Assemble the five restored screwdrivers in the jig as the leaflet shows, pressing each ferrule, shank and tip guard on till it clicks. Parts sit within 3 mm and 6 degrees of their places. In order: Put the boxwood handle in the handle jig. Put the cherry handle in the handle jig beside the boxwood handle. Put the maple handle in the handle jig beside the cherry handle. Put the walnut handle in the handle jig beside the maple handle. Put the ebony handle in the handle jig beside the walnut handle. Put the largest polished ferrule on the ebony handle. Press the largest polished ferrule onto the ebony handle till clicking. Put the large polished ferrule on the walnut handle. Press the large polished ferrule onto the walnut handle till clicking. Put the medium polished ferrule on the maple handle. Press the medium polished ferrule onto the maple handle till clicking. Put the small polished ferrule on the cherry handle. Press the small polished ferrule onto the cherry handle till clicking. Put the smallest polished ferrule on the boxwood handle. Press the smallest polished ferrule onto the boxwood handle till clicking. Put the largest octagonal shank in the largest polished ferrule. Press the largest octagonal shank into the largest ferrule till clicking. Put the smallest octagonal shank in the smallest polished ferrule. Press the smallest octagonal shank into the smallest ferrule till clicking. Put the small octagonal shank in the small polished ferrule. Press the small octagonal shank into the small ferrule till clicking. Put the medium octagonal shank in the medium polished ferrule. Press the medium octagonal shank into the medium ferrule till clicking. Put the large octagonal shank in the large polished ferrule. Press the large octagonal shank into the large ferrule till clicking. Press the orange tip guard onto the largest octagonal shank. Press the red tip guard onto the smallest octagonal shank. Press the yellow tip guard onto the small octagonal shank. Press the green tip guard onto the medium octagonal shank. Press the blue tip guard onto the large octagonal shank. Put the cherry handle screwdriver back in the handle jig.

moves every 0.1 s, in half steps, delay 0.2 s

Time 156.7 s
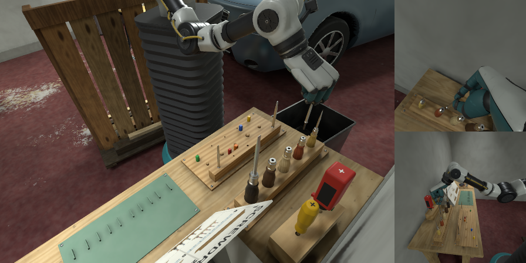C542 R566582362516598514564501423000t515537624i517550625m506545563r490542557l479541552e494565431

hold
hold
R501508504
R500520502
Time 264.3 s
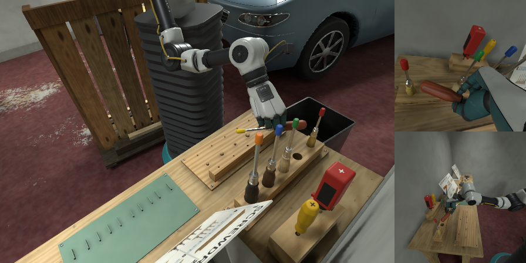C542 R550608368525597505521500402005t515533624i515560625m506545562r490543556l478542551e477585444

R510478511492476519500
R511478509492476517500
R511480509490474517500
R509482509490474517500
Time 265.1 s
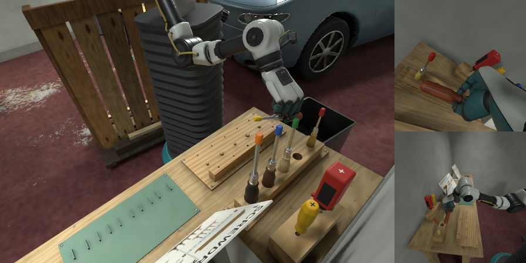C542 R553601371496600498555500417005t515533624i515560625m506545562r490543556l478542551e487581444

R511488507486474514500
R509490507486474514500
R509490507485474512500
R509492505485474512500
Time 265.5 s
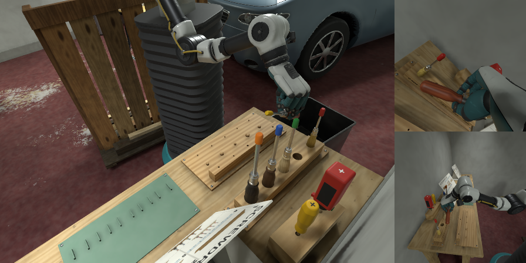C542 R555599371487598487570500428005t515533624i515560625m506545562r490543556l478542551e491580446

R509494505483474512500
R508494503483474510500
R508496503483474508500
R506498503483474508500
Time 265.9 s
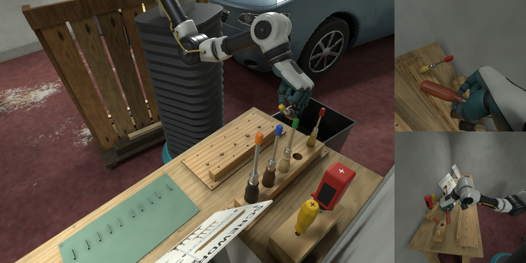C542 R557598371481595474582500443005t515533624i515560625m506545562r490543556l478542551e492581448

R506500503483474508500
R506498501481474509500
R506500501481474507500
R506502501482474504500
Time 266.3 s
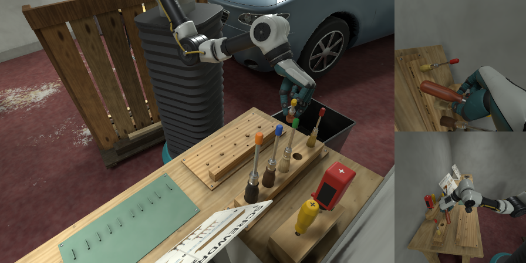C542 R558598371482589459591500459005t515533624i515560625m506545562r490543556l478542551e491582449

R506504499482474504500
R506504499480474505500
R504506499480474503500
R504504499482474500500
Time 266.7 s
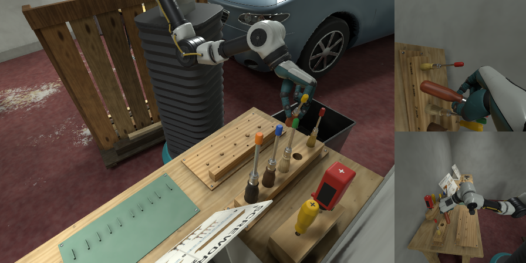C542 R560599370487582444597500478005t516533624i515560625m506545562r490543556l478542551e489584451

R504506497482474500500
R506508497480474501500
R504510497480474499500
R504508497482474498500
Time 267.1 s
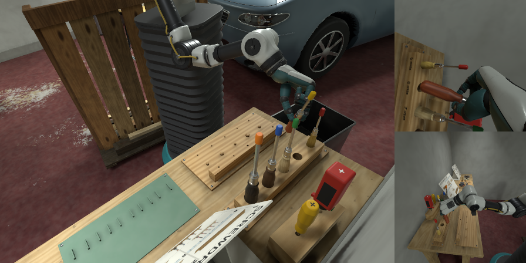C542 R562601368498573432600500497005t516533624i515560625m506545562r490543556l478542551e484587452

R504510497481474496500
R503510496481474496500
R501512496481474496500
R503512496481472494500
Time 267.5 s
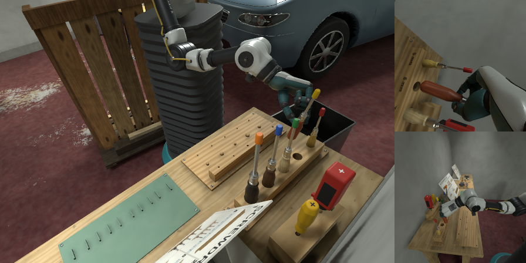C542 R564603367512563423599500516005t516533624i515560625m506545562r490543556l478542551e478588451

R503514496483472494500
R505512493483472492500
R503510494483474492500
R501510496485476492500
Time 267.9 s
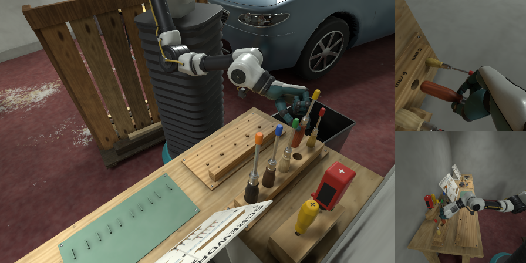C542 R565606365530552420594500535004t516533624i515560625m506545562r490543556l478542551e472589449

R501508496487480492500
R502504498491486495500
hold
hold
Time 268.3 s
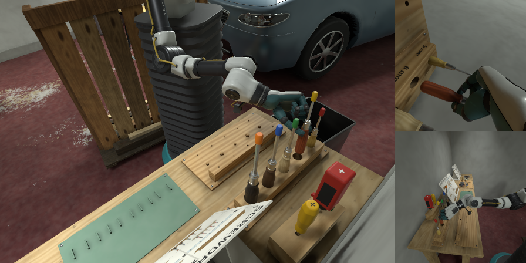C542 R566609363546540421587500550004t516533624i515560625m506545562r490543556l478542551e468587445

hold
R498498502502500502500
R498502500506500503500
R500506498509500505500
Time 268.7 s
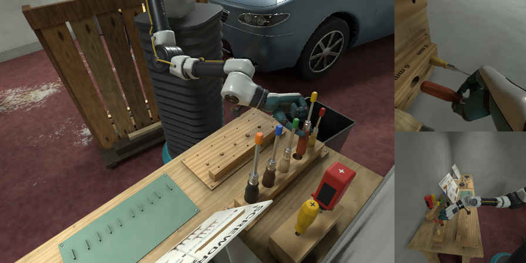C542 R567609363548539422585500552004t516533624i516560625m506545562r490543556l478542551e467586444

R500506500509498505500
R500508502
R500510502
R501510504
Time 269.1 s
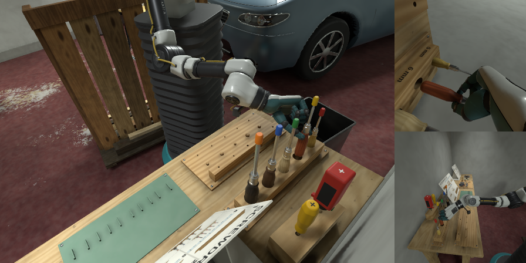C542 R567611363548544424585500553004t516533624i515560625m506545562r490543556l478542551e468585442

R499508504t500515495
R499508504
R498508502
R500502502
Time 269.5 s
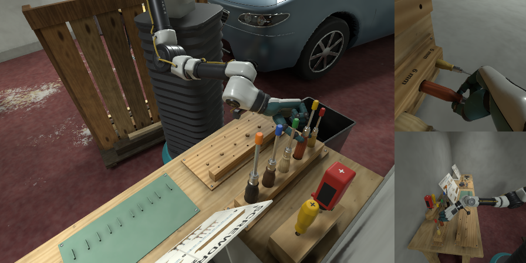C542 R567614363548545425585500553004t515533624i515560625m506545562r490543556l478542551e469585443

hold
hold
hold
R499506504
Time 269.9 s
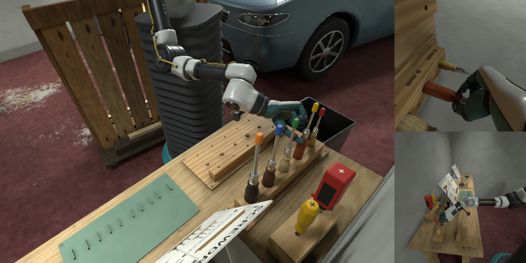C542 R567616362548545424585500553004t515533624i515561625m506545562r490543556l478542551e469585443

R497518504
R496524503
R498522502
R500520502
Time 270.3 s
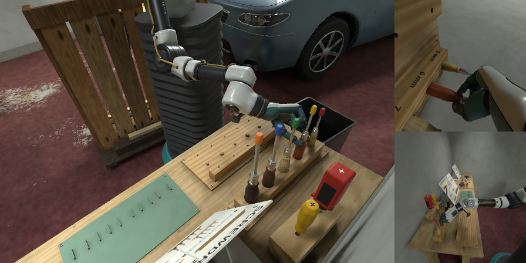C542 R566619363548545425585500553004t515533624i515561625m506545562r490543556l478542551e470585443

R499518504
R499510504
hold
R498498502500502502500
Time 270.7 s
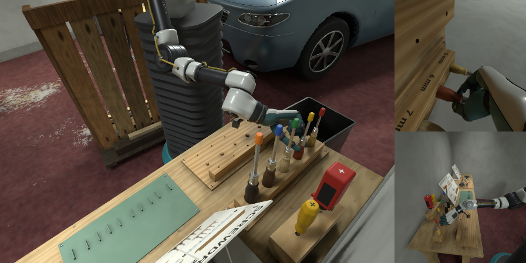C542 R566624363548545424585500553004t515533624i515561625m506545562r490543556l478542551e471585443

hold
R501496504500500500500
Rt501507498i502492498
Rt501500500i500500501
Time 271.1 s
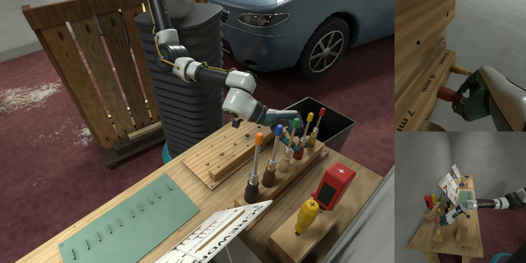C542 R566624363547545424585500553004t515533624i515561625m506545562r490543556l478542551e471586444

R498494502t500498500i500502500
Rt500496500i500503499
Rt500490500i500510499m500500502r500499502l500499501
Rt500485500i499515500m500497504r500496504l501498505
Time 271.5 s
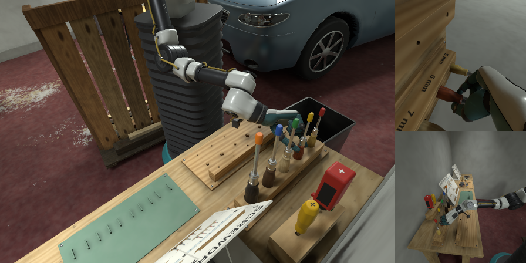C542 R566623363547545424585500553008t515531624i516563626m506545562r490543556l478542551e471586444

R495490511t500489500i499511500m500499506r500499505l500499504
R485482526m500500506r500499503l501498504
R477474539i500501500m500500506r500501504l500499504
R472470546m500500505l501500504
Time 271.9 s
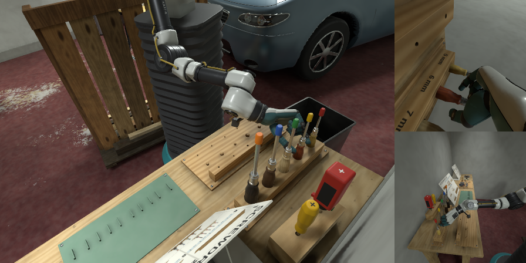C542 R566623364547545424585500553027t515518624i515577625m506544568r490541560l478540555e470586444

R472468544502500502500r500501503
R473466540504500503500m500500502r500500502
R473456540511500507500l500500501
R468444547518500512500r500499501
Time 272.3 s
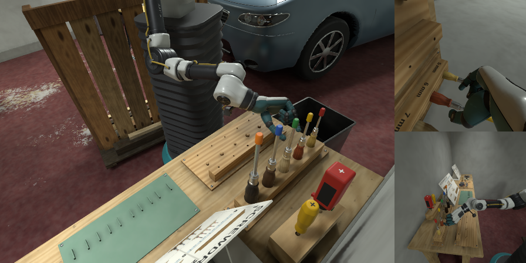C542 R560617373547547425585500553029t515517624i515577625m506544573r490542564l479539559e460590448

R465434553524500515500
R461432554526500515500r500499501
R464440549522500515500
R473450540518500512500
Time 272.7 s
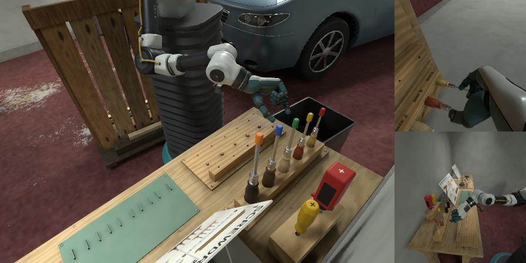C542 R553606383542560432585500553028t515517624i515577625m506543574r490541566l479539560e451589448

R483468526513500508500
R494484513
hold
hold
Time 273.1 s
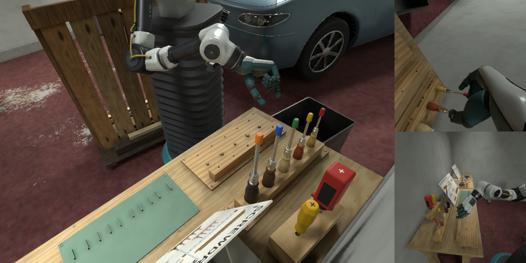C542 R547598390537570440585500553028t515517624i515577625m506543574r490540566l479539560e444585442

hold
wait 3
R502496500
hold
hold
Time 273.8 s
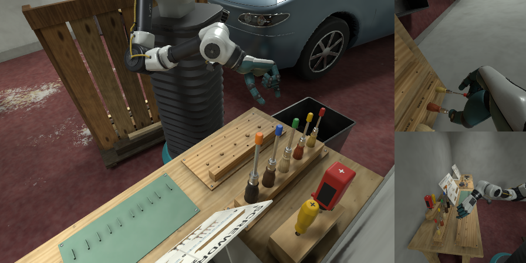C542 R547598390537571440585500553028t515517624i515577625m506543574r490540566l479539560e444584442

hold
hold
hold
hold
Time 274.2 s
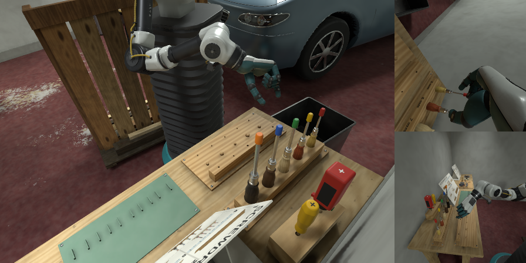C542 R547598390537571440585500553028t515517624i515577625m506543574r490540566l479539560e444584442

hold
hold
hold
hold
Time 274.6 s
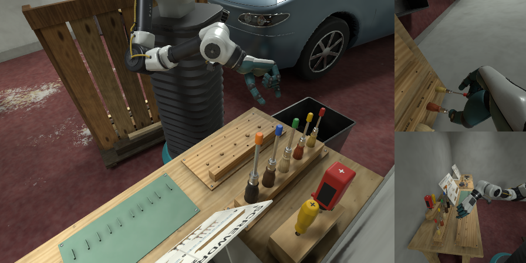C542 R547598390537571440585500553028t515517624i515577625m506543574r490540566l479539560e444584442

done
